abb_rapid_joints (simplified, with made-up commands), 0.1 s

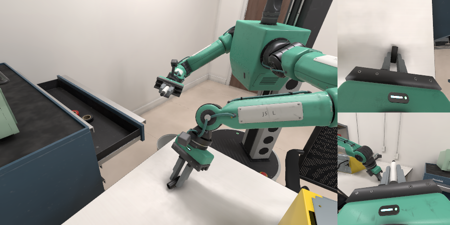R joints 58 -3 -72 83 -59 -1 -81, 568 336 924, 25 94 22, 92 -30 25, 17. L joints -32 98 16 108 63 -57 67, 545 594 765, 42 27 -87, 55 -84 0, 17. Torso joints 456. Camera 614 942 1218, -9 -84 -53, -100 8 4
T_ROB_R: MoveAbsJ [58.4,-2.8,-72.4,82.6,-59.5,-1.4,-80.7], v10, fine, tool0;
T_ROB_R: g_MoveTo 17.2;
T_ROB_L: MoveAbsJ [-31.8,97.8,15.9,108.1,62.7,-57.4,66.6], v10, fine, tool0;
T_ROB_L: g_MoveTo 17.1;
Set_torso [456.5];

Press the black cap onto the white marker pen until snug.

T_ROB_R: MoveAbsJ [58.5,-3.0,-72.5,82.4,-59.4,-1.4,-80.6], v20, fine, tool0;
T_ROB_R: g_MoveTo 0.2;
T_ROB_L: MoveAbsJ [-32.2,98.0,15.7,107.7,62.5,-57.2,66.8], v40, fine, tool0;
T_ROB_L: g_MoveTo 0.4;
